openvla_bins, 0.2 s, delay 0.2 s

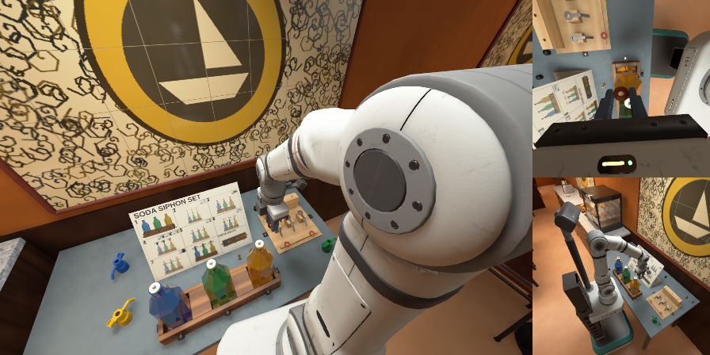R 18 145 623, 1 75 66, 43 59 -68, 26. Base. Camera 1578, 0 -76 -65

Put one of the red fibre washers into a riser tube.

119 139 127 128 128 128 37 128 128 128
